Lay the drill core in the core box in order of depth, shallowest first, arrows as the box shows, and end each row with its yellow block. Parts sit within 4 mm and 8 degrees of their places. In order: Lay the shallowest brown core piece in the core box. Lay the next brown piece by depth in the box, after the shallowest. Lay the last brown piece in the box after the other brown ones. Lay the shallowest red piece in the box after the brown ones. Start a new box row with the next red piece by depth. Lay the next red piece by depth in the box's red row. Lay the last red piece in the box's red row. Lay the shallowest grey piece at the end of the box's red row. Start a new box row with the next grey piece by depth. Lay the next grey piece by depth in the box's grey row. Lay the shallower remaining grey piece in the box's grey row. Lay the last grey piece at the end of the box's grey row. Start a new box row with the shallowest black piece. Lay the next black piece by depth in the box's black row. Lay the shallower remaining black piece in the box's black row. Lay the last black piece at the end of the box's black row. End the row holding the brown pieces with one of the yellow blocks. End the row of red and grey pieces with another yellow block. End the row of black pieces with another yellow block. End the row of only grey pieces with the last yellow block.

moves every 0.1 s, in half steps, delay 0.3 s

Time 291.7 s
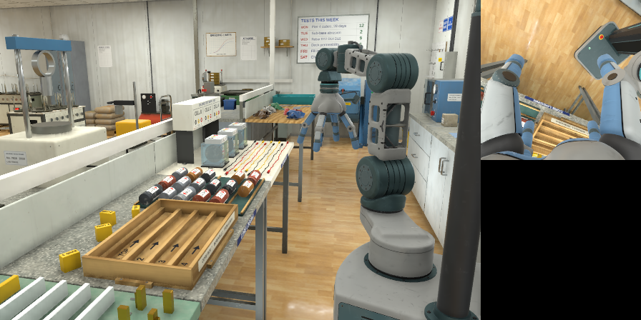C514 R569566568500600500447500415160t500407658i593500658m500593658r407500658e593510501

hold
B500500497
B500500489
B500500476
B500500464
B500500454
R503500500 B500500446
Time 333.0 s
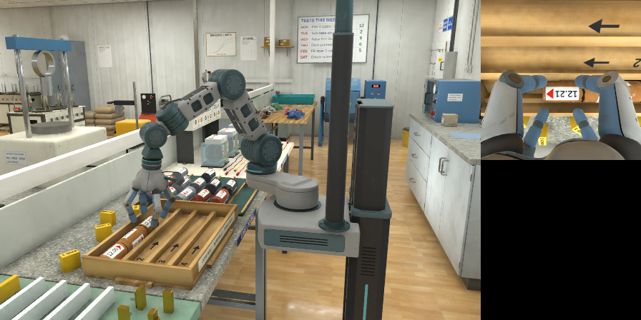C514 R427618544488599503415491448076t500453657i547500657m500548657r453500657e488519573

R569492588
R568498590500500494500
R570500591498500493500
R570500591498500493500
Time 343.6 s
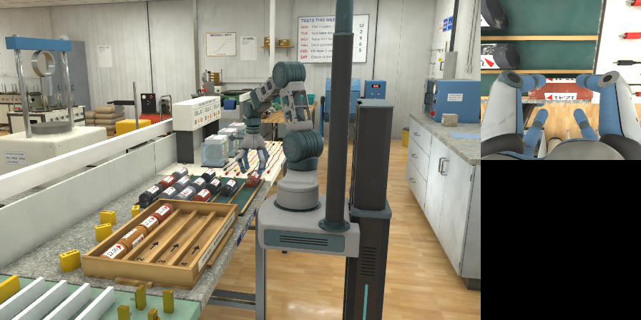C514 R512617674500600500586500551078t500452657i549500657m500549657r451500657e544514622

R500510500
R500526500
R502536501502500501500
R503536500
R501524498
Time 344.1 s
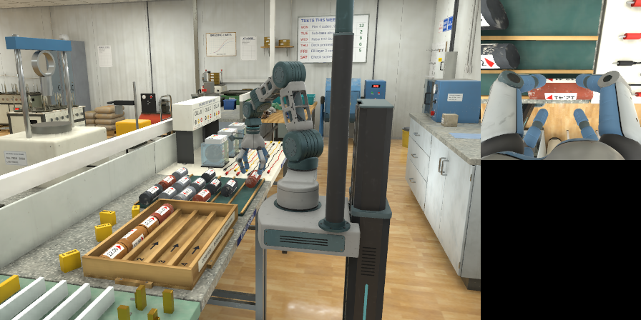C514 R512617674500600500586500552078t500452657i549500657m500549657r451500657e543514622

hold
hold
R500500500
hold
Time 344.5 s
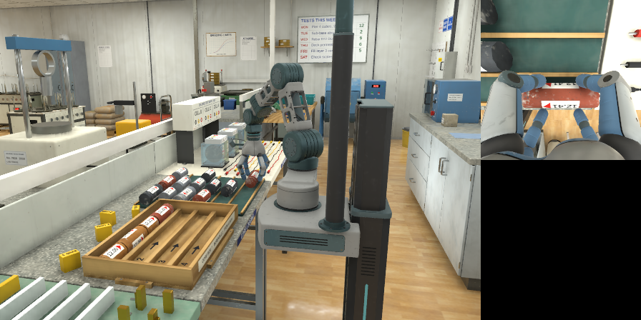C514 R513624674500600500586500552078t500452657i549500657m500549657r451500657e542515625

Rt500504501i495500500m500495500r505500500
hold
Rt500504500i495500500m500495500r505500500
Rt500505500i495500500m500495500r505500500
Rt500505500i495500500m500495500r505500500
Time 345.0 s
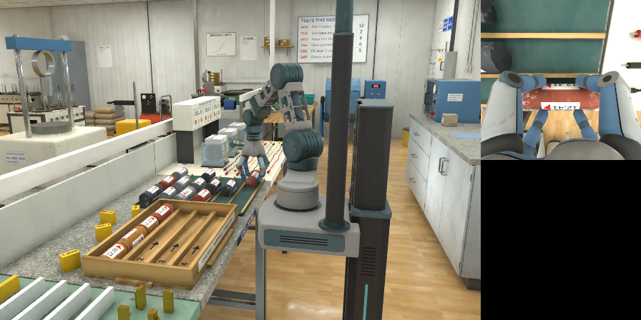C514 R513625674500600500586500552077t500452657i548500657m500548657r452500657e542515625

Rt500505500i495500500m500495500r505500500
Rt500505498i493500498m500492498r507500498
Rt500515495i477500492m500476492r524500492
Rt500525490i462500483m500462483r538500483
Rt500527489i460500480m500459480r541500480
R500492500
R500480500r538500481
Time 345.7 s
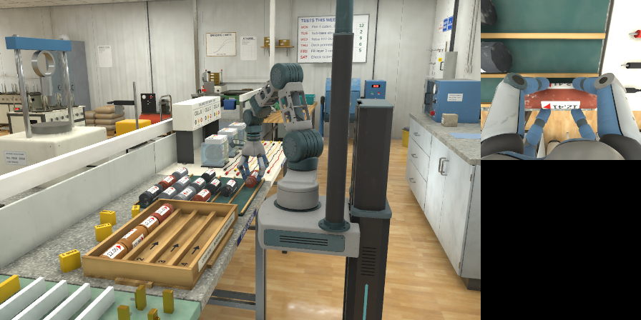C514 R512625674500600501586500552061t500460657i540500657m500540657r460500657e542515625

R500458497500498500500t500523490m500463481
R497428495500496500500
R486416473500486500500
R473428440500470500500
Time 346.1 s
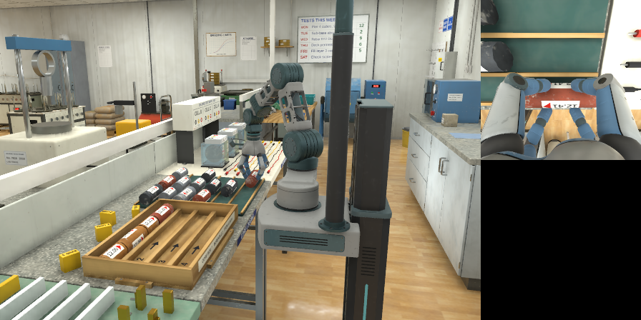C514 R513624674500600500586500552055t500463656i537500656m500537657r463500656e542515624

R462454412501458498500
R455478401501450498500e523490451
R454492397500448500500
R455496396497448500500
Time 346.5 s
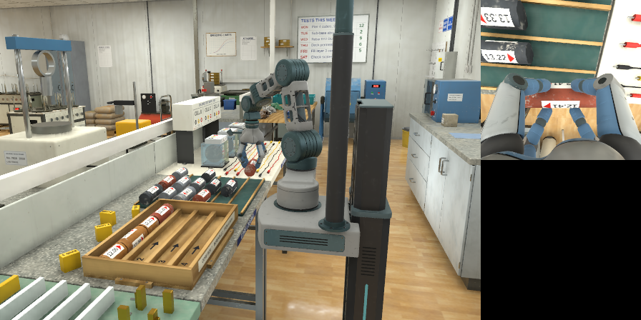C514 R510608668500600500579500561055t500463656i537500656m500537657r463500656e546511614

R452498396497448500500
R451498395500448500500
R452496396500448500500
R452496396497448500500
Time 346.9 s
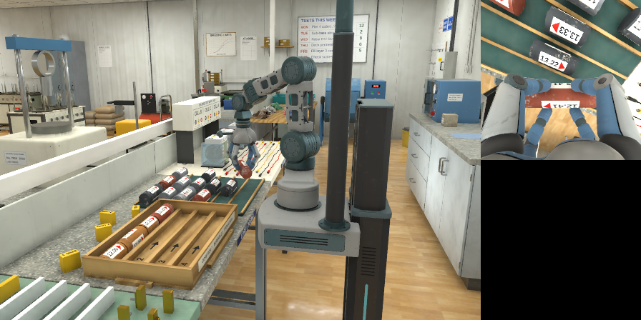C514 R500606647500600501551499586055t500463656i537500656m500537657r463500656e550510604

R454498397497448500500
R454498397498448499500
R454496397498448499500
R452496396499448502500
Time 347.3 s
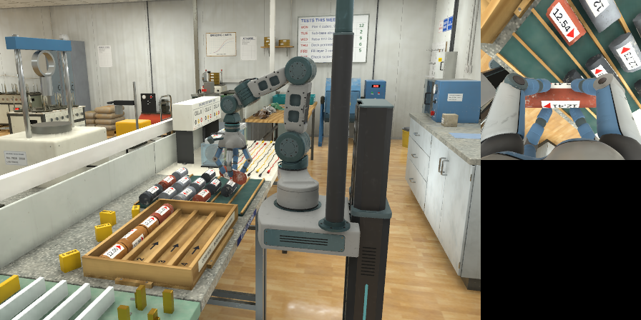C514 R489606624500600501515499599055t500463656i537500656m500537657r463500656e551510602

R454496397499448502500
R455496396498448499500
R452496396498450499500
R452498396499450502500
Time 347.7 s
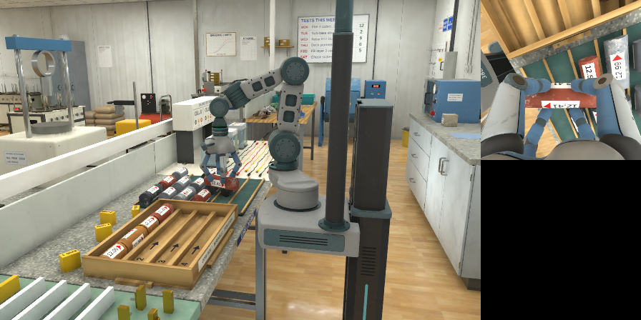C514 R479606602500600501476499597055t500463656i537500656m500537657r463500656e545510603

R454496397499448502500
R455496399500448500500
R454496397500448500500
R454498397499448502500
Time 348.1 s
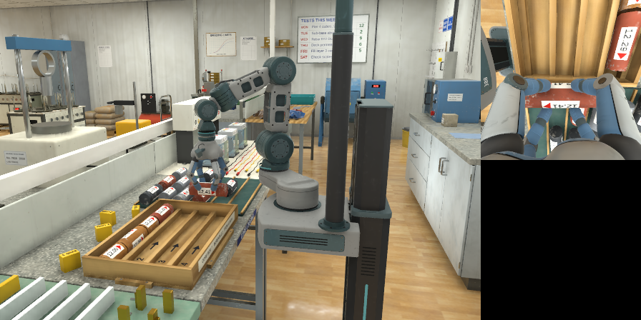C514 R469606580500600501441499581055t500463656i537500656m500537657r463500656e531510601

R454496397497448500500
R454496397497450500500
R454496397499450502500e436518440
R455496399500448503500
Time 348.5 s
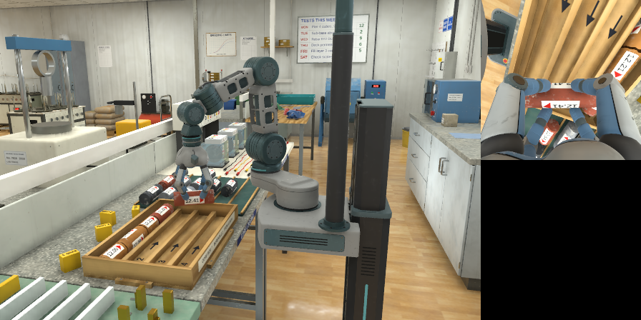C514 R458606558500600501414499552055t500463656i537500656m500537657r463500656e515510592

R457496400500448500500
R452496396500450500500
R452498396499450502500
R454496400499448502500
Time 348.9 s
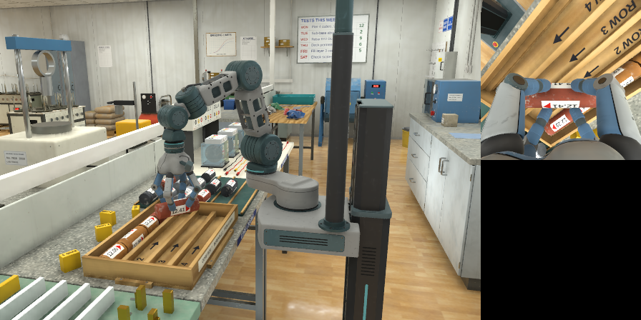C514 R448606536500600500401500516055t500463656i537500656m500537657r463500656e500513578

R455498401499450502500
R457504406499454502500
R467512422499462502500t500523491m501463480
R476522448499472502500
